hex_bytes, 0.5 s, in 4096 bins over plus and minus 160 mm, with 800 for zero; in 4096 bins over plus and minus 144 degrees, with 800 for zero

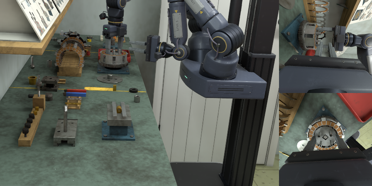R -88 420 1770, 0 100 0, 64 0 77, 67. L -8 384 1743, -95 0 30, 0 -100 1, 18. Base. Camera 507, 2 33 94, 100 -7 0

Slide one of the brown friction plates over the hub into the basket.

7FD7FF8068008008007C7800800800800800800D5B800800800
